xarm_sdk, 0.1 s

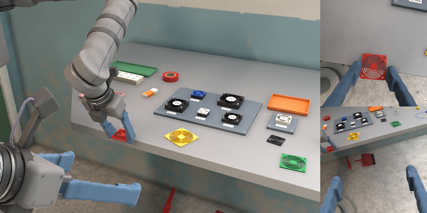R 546 -272 192, 31 75 -58, 93 -37 1, 124. L 432 117 15, 10 43 -90, 98 -22 0, 49. Camera 747 -659 537, -22 86 -47, 97 24 -1
right.set_servo_cartesian([546.2, -272.4, 192.2, 179.1, -54.5, 68.8])
right.set_gripper_position(850)
left.set_servo_cartesian([432.4, 116.7, 14.8, 179.8, -26.5, 77.7])
left.set_gripper_position(335)

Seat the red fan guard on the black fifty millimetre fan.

right.set_servo_cartesian([546.2, -272.3, 192.3, 179.1, -54.5, 68.8])
left.set_servo_cartesian([439.2, 120.8, 31.8, 179.8, -26.5, 71.7])
left.set_gripper_position(273)
